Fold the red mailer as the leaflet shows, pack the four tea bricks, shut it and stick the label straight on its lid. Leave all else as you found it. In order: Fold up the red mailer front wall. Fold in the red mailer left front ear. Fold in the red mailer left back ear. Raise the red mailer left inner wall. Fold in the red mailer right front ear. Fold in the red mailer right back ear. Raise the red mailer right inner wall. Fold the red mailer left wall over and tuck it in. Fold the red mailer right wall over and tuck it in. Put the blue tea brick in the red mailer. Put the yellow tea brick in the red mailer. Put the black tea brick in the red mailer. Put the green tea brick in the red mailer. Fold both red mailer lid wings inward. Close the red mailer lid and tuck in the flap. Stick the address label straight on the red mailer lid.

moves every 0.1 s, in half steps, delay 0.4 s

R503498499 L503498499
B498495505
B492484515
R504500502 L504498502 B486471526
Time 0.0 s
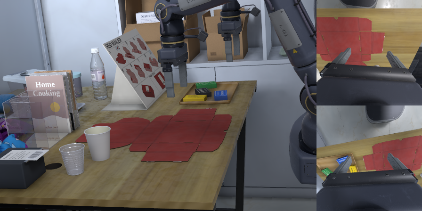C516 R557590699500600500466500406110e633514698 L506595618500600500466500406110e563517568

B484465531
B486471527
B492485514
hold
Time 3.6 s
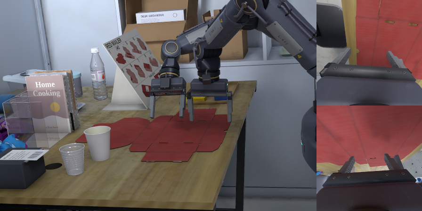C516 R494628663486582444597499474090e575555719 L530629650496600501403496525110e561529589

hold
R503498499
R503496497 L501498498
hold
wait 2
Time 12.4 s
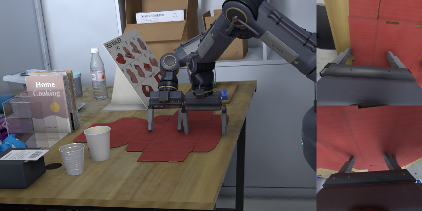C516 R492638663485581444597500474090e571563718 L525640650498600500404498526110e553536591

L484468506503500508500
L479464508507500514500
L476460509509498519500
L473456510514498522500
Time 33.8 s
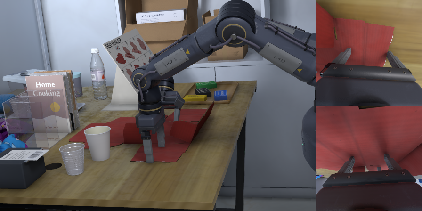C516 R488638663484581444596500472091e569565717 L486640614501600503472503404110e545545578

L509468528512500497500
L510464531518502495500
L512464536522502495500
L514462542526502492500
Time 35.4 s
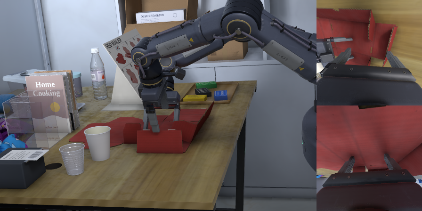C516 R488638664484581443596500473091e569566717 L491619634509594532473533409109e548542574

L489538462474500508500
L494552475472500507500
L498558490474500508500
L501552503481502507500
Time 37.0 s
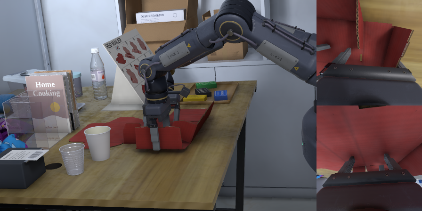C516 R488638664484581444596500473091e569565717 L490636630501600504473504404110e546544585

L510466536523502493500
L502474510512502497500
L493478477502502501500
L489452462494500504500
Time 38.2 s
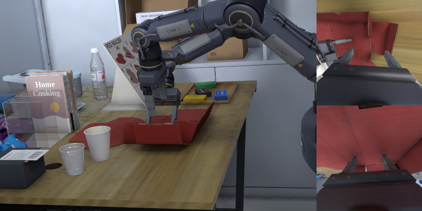C516 R489633665483582445596501472067e571561718 L490608633504597523462523410090e552536576

R599486539529502500500 L499504541512532512500
R605486540529502498500 L499508541512534512500
R601486538528502497500 L499508541510532511500
R601490538529502498500 L497508540512532512500
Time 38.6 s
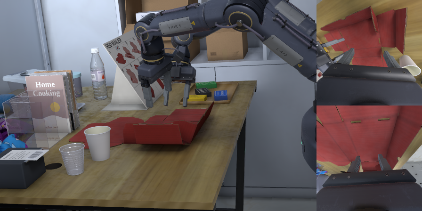C516 R503621672481589459595507471055e587540719 L491604640503596529441525423090e552537576

R602498536529504498500 L497510540512534512500e478530505
R602518532529504498500 L498510539511534514500e477532507
R590532524527502499500 L498510539511534514500
R555524515516502499500 L498512539512532512500
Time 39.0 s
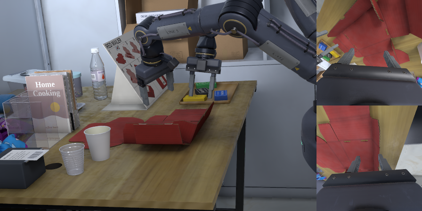C516 R527617682480596482595514471055e605525716 L491606650503593538420524446090e549541578

R520508505 L498516539512534512500
L499522535512534512500
L502526529512534512500
L501530521512532512500
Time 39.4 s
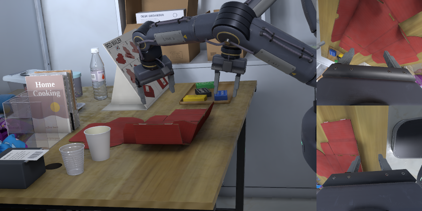C516 R548620689480598503594520472055e619518711 L490608659505590544407520470090e544547580

L501534516512532512500
L502536510512534512500
L503540503510532511500
L504560502507524508500
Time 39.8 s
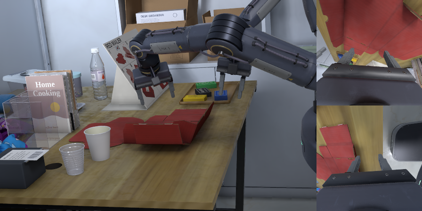C516 R550621689480598506594521472055e620517711 L489612667509586550401512497090e540554583

L502574501505512504500
L503550499503506503500
L503518497
L503498499
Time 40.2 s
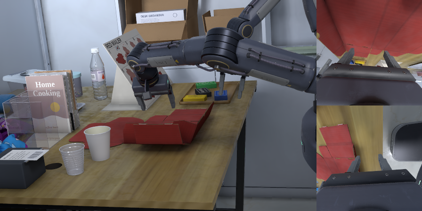C516 R550621689480598506594520472055e620517711 L489621669515583554403503522090e536562583

hold
hold
hold
L502516501500498500500
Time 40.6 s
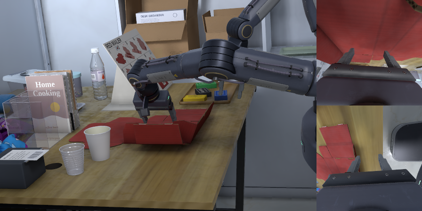C516 R550621689480598506594520472055e620517711 L489631669516582555404500529090e534568582

L501534503
L500544500
L501542498
L503524499
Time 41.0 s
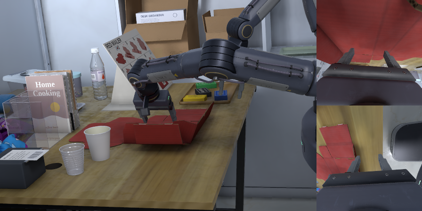C516 R550621689480598506594520472055e620517711 L489631669516582555404500528090e534568582

hold
hold
hold
R501524503500498500500
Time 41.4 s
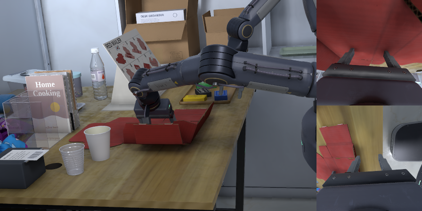C516 R550621689480598506594521472055e620517711 L489638670516581556404500528090e533571582

R500548504
R498566504
R492568503
R475544506
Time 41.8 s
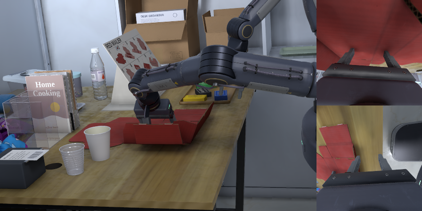C516 R550622689480598506594521472055e620517711 L489638670516581556404500528090e533572582

R455514512
R447498515
R446498512
R446498503
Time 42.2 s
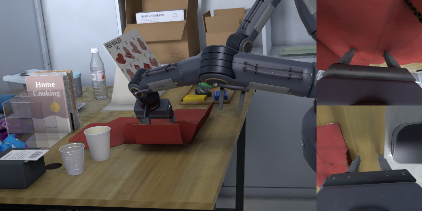C516 R549636690481598505594520473055e610521711 L489638670516581556404500528090e533572582

R443498494
R445498477e460524495
R451498464502500501497
R466498455
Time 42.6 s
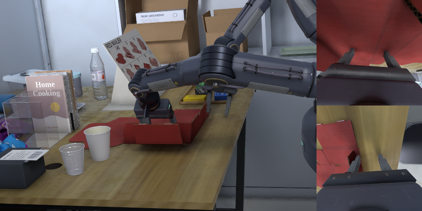C516 R539637693480598505594520473054e602525712 L489638670516581556404500528090e533572582

R479498451499500502489
R491498454
R496498461500500500490
R501496470
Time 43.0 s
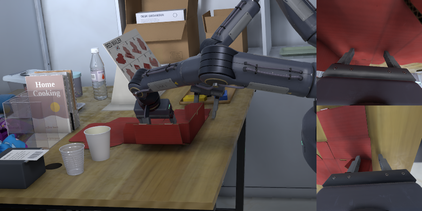C516 R527636689481598506594520473055e594530711 L489638670516581556404500528090e533572582

R505496476500500500490
R507496481
R507498485500500500490
R506496487
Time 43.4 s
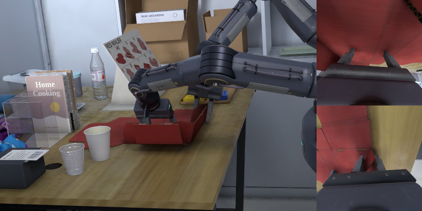C516 R524636678480598506594520473034e590531706 L489638670516581556404500528090e533572582

R505496489
hold
R505496494498498499511
R505482498
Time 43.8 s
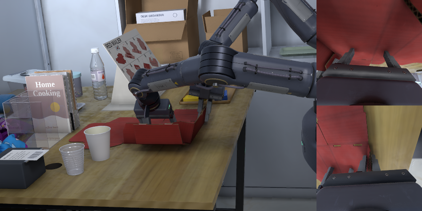C516 R525636675480598506594521473014e589530703 L489638670516581556404500528090e533572582

R504466500498500499522
R505456504
R502454510500500500528
R501450512
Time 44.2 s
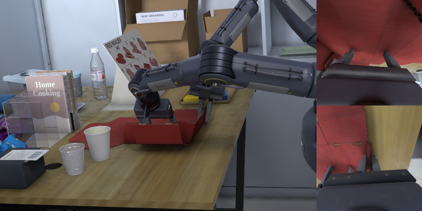C516 R525635674480598506594521473015e589530703 L489638670516581556404500528090e533572582

R498448514500502500516
R488464525497514497500
R478482538495530496500
R473494545493538497500
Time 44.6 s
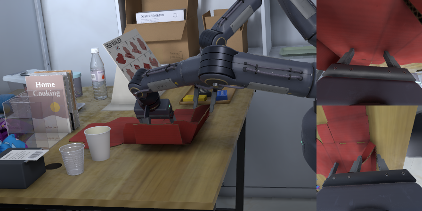C516 R526626675480598506594521473045e594527704 L489638670516581556404500528090e533572582

R472494542493538497500
R472492542495536497500
R474492543495536497500
R473494545495538497500
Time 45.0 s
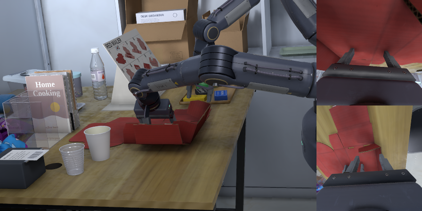C516 R522619681483598506589518458060e597526706 L489638670516581556404500528090e533572582

R471494544495538497500
R473494540494536495500
R470492541493538497500
R468496540495538497500
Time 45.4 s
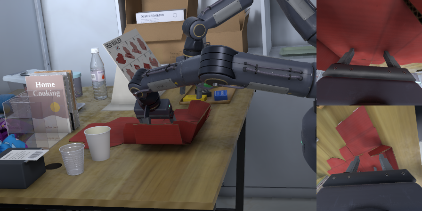C516 R516617691487599505574514434060e594528707 L489638670516581556404500528090e533572582

R466498539495538497500
R463502531495536497500
R461506528495536497500
R458510520495538497500
